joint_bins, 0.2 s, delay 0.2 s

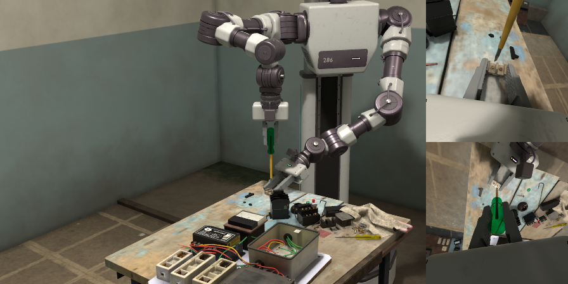R joints 103 54 -116 113 -74 1 160, 445 -319 796, 0 0 -100, 22 98 0, 22. L joints 41 -10 -105 62 14 -23 -124, 441 -326 632, 46 -77 -45, -86 -52 0, 35. Torso joints 622. Camera 2189 -588 1365, -95 5 -30, 6 100 -4

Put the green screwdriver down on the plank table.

128 128 128 128 128 128 128 0 128 128 128 128 128 128 128 122 128
